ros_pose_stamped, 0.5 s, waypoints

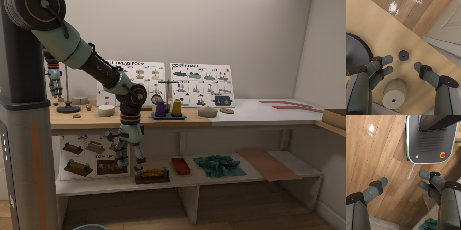R 113 -245 767, 0 0 -100, 0 100 0, 59, tips 0 -39 145, 12 38 146, -12 38 146. L 208 661 827, 0 0 -100, -3 100 0, 40, tips 0 29 146, 12 -28 147, -12 -28 147. Base. Camera -308 -862 1151, 67 69 -27, 73 -68 6
right_pose: {position: {x: 0.1127, y: -0.2455, z: 0.7668}, orientation: {x: 0.000, y: -1.000, z: 0.000, w: 0.001}}
right_gripper: {position: 0.0594}
right_thumb: {thumb_x: 0.0000, thumb_y: -0.0389, thumb_z: 0.1454}
right_index: {index_x: 0.0115, index_y: 0.0376, index_z: 0.1464}
right_middle: {middle_x: -0.0115, middle_y: 0.0376, middle_z: 0.1464}
left_pose: {position: {x: 0.2084, y: 0.6610, z: 0.8271}, orientation: {x: 0.015, y: -1.000, z: 0.001, w: 0.000}}
left_gripper: {position: 0.0395}
left_thumb: {thumb_x: 0.0000, thumb_y: 0.0289, thumb_z: 0.1456}
left_index: {index_x: 0.0115, index_y: -0.0278, index_z: 0.1466}
left_middle: {middle_x: -0.0115, middle_y: -0.0275, middle_z: 0.1466}
base: {forward: 0.0000, left: 0.0000, turn_left: 0.000}

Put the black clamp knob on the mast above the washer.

right_pose: {position: {x: 0.1125, y: -0.2455, z: 0.7668}, orientation: {x: 0.000, y: -1.000, z: 0.000, w: 0.001}}
right_gripper: {position: 0.0598}
right_thumb: {thumb_x: 0.0000, thumb_y: -0.0392, thumb_z: 0.1455}
right_index: {index_x: 0.0115, index_y: 0.0379, index_z: 0.1464}
right_middle: {middle_x: -0.0115, middle_y: 0.0379, middle_z: 0.1464}
left_pose: {position: {x: 0.2061, y: 0.6622, z: 0.8268}, orientation: {x: 0.402, y: -0.916, z: 0.000, w: 0.002}}
left_gripper: {position: 0.0397}
left_index: {index_x: 0.0115, index_y: -0.0280, index_z: 0.1466}
left_middle: {middle_x: -0.0115, middle_y: -0.0277, middle_z: 0.1465}
